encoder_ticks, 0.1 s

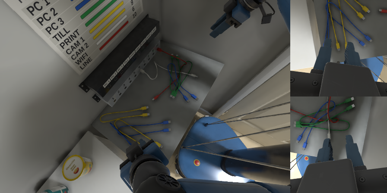R joints 21 -17 140 18 -99 -32, 386 -258 1056, 46 15 -87, 31 -95 0, 28. L joints 28 -15 139 21 -101 -38, 383 288 1056, 46 -15 -87, -31 -95 0, 28. Torso joints 804. Base. Camera 308 269 1464, 34 -29 -90, -81 -57 -13
2284,1856,3639,2254,922,1682,28,2363,1875,3625,2284,894,1619,28,804,0,0,2048

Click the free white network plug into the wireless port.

2273,1871,3618,2243,919,1721,56,2362,1876,3624,2283,894,1620,28,803,0,0,2048
